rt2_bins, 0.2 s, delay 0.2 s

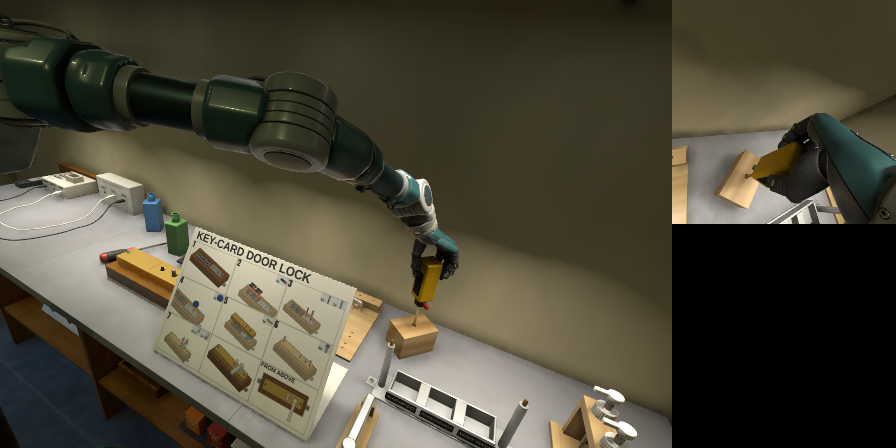R 526 -675 232, -1 -1 -100, 72 -69 0, 36, tips 16 19 124, 20 70 126, 4 70 126, -13 69 122, -28 65 109. Base. Camera -179 -702 637, 84 33 -42, 41 -91 11

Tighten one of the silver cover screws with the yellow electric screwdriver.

0 128 128 137 128 128 128 198 128 128 128 128 128 128 128 128 128 128 128 128 128 128 128 128 128 128
